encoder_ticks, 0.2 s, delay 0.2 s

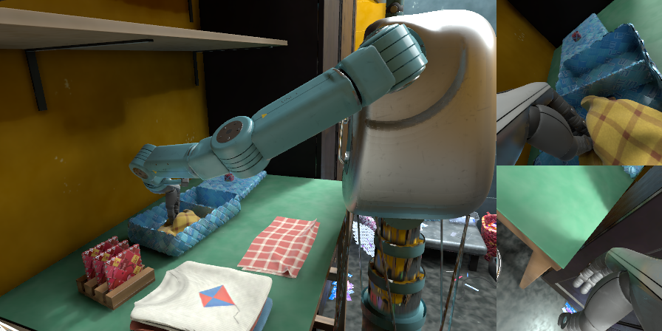R joints 23 93 -96 126 -9 -33 97, 140 -401 771, -34 0 -94, 94 0 -34, 42, tips 15 18 124, 21 75 126, 4 75 125. L joints 62 22 -56 44 89 -61 -66, 595 179 842, 0 -1 -100, -35 94 -1, 0, tips 14 -34 124, 21 -47 124, 5 -46 125. Torso joints 348. Base. Camera 44 903 1258, 38 -88 -30, -92 -38 -5
2312,3105,960,3481,1948,1667,3155,42,15,18,124,21,75,126,4,75,125,2751,2300,1410,2545,3063,1357,1297,0,14,-34,124,21,-47,124,5,-46,125,348,0,0,2048

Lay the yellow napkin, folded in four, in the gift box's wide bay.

2312,3104,960,3481,1947,1666,3155,42,16,18,124,21,75,126,4,76,126,2761,2329,1411,2611,3053,1335,1350,0,16,-44,121,20,-41,123,5,-44,124,348,0,0,2048
